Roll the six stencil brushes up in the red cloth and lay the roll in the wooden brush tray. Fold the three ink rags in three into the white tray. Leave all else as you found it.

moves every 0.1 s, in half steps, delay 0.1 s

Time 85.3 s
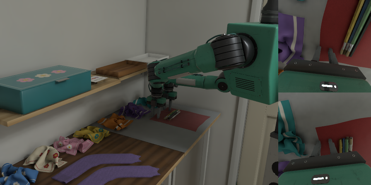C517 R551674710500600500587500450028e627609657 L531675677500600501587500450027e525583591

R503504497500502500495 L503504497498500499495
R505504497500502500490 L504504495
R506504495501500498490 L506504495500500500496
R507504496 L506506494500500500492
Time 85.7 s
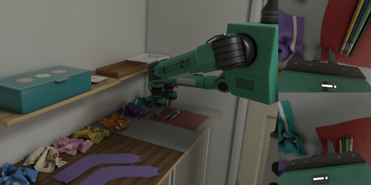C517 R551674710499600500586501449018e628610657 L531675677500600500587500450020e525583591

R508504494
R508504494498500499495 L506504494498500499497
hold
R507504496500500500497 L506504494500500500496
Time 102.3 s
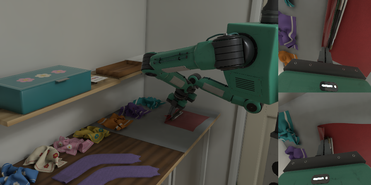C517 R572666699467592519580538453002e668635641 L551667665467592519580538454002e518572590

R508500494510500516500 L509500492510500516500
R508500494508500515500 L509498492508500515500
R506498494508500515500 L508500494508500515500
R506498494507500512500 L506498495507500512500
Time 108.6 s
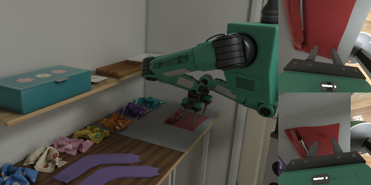C517 R599668680492600505584510446049e683638635 L577668648492600505584510446048e517578586

R514510490495500490500 L512510489494500492500
R511512491497500495500 L511512493
R508512494 L508512494
R506510495 L506510495
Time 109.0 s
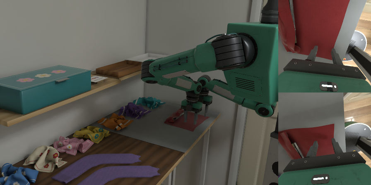C517 R601670678500600500584500445049e682638636 L580671646500600500584500446048e518581585

R503506497 L504506495
hold
hold
hold
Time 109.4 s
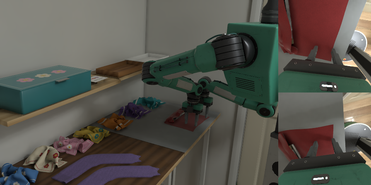C517 R602672677500600500584500445049e682638635 L580672645499600500584501446048e518582585

hold
R499500498500500500503 L501500498501500498500
R499502498500500500506 L501504498
R498506499 L501508498500502500500
R498508499 L501508498500502500500
R498508499 L501508496
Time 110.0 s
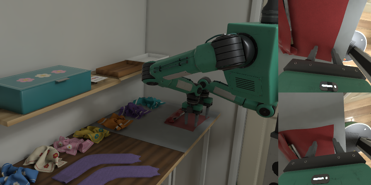C517 R602673678500600500584500445055e682638635 L580673645500600500584500445048e518583585

R501506498 L501506496
R501504498 L501504498
L501502498
hold
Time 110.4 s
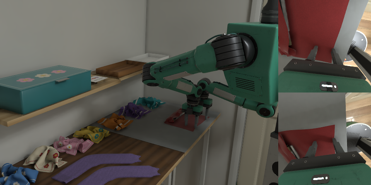C517 R601674678500600500584500445055e682638635 L580675645500600500584500445048e519584585

R501502498500500500493 L501502498500500500495
R498502499 L498502499
R496502501500500500490 L496502501500500500495
R493502502 L494502500
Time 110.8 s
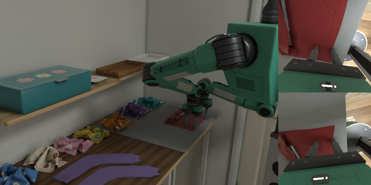C517 R601674678500600500584500445045e682638635 L580675645500600500584500445039e519584584

R493502502500500500491 L494502500500500500494
R495502503 L494502500
R496502501500500500496 L494502500500500500496
R496502501 L493502502
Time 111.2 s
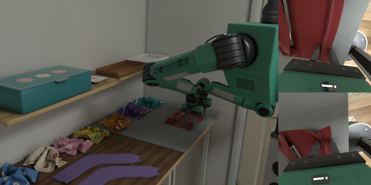C517 R600674679500600500584500445036e681638636 L580675646501600500584500445033e518584584

R495502503500500500493 L493502502500500500494
R493502502
R493502502500500500495 L494502500500500500496
R493502502 L493502502
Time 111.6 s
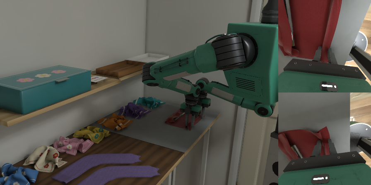C517 R599674679500600500584500445025e680638636 L579675646501600500583500445023e518583584

R496502501500500500494 L493502502500500500494
R496502501 L494502500
R495502503502500501494 L494502500500500500496
R493502502 L494502500
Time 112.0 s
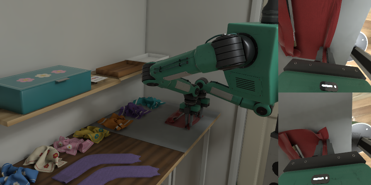C517 R598674680500600500584500445015e678638637 L578675647501600500583499445013e518583584

R494502500500500500496 L494502500500500500496
R495502503 L491502502
R495502503
L494502498499498502504
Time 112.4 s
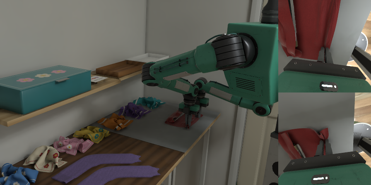C517 R597674681499600500584500445008e677638638 L577675648501600500583499445004e518583584

hold
hold
L499502498500500500495
hold
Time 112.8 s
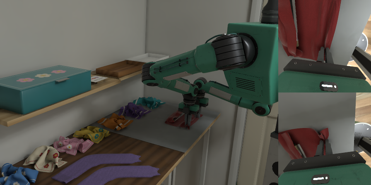C517 R596674681499600500584500445008e677637638 L576675648501600500584499445006e518583584

hold
hold
hold
hold
hold
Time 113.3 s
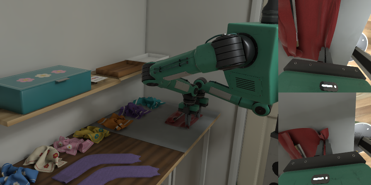C517 R596674681499600500584501445008e677637638 L576675648501600500584499445002e518583584

hold
hold
hold
hold
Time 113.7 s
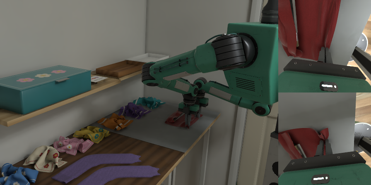C517 R596674681499600500584501445008e677637638 L576675648501600500584499445002e518583584

hold
hold
hold
hold
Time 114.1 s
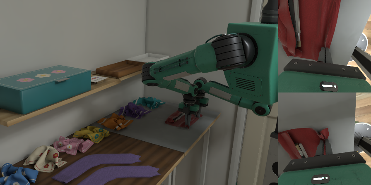C517 R596674681499600500584501445008e677637638 L576675648501600500584499445002e518583584

hold
hold
hold
hold
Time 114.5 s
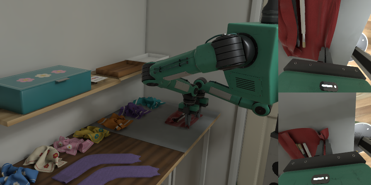C517 R596674681499600500584501445008e677637638 L576675648501600500584499445002e518583584

hold
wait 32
R500498500 L497498497
R500496500501500498500 L497494497499500502510
R500494500 L497492497501500502504
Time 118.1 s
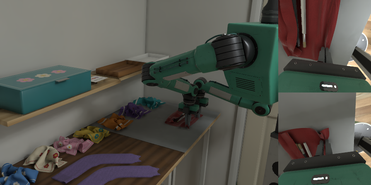C517 R596674681500600500584500445007e677637638 L576674648501600500584499445011e518583584

R501494498 L499492496
L499490496499500502506
R501496496501500498490 L501488498499500502512e500488506
L500486500
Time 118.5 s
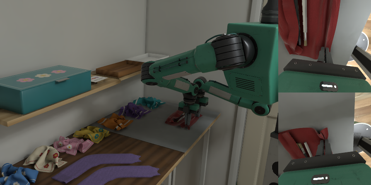C517 R596673681500600500584500445005e676637638 L576673648499600500584501445013e517582584

R501498498500500500500 L498482499500500500504
R501500498 L496476499
R501500498501500502500 L495472503500500500507
R501500498503500505500 L491474508
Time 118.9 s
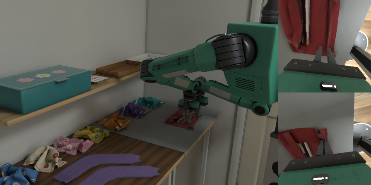C517 R596673681500600500584500445002e676637638 L575669648499600500584501445025e516579584

R501500498504500507500 L488478513500500500511
R500500500507500511500 L485484521
R498498499510500516500e518508481 L484490524500500500512
R499498498511500518500 L481492528500498500500
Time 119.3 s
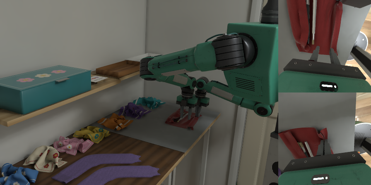C517 R596673681492600505583510446002e681638635 L572664653499600500584501445048e516577585

R499498498511500518500 L478494531500498500512
R500498500511500518500 L478494531
R500498500511500518500 L480496532500500500512
R501496498511500520500 L480496532502498501500e512494514
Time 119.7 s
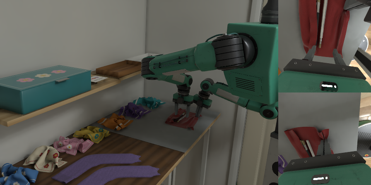C517 R596673681480597512581523447002e686640632 L568664659499600500584500446070e517577587

R499496498511500520500 L480494532502498501512
R499496498511500518500 L478494531
R499496498511500518500 L480494532500500500509
R499496498509500517500 L484498531
